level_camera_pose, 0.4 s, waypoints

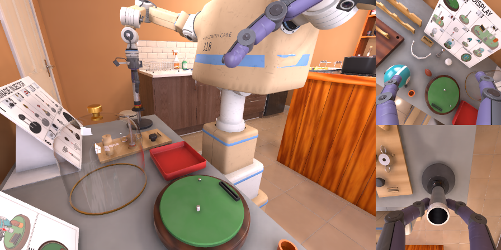R -255 166 850, 0 100 -1, -44 1 90, 21, tips 0 -20 145, 0 18 146. L 111 25 157, -46 83 -31, -85 -33 41, 126, tips 0 75 146, 0 -74 147. Base. Camera 1139, 0 39 92, 100 -1 0
R436542463500600499456501590021t500500500i500500500 L528506289454583469415467541126t500500500i500500500 B500500500

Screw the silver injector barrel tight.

R436541463500600499503501600006t500523490i500467483 B500501500
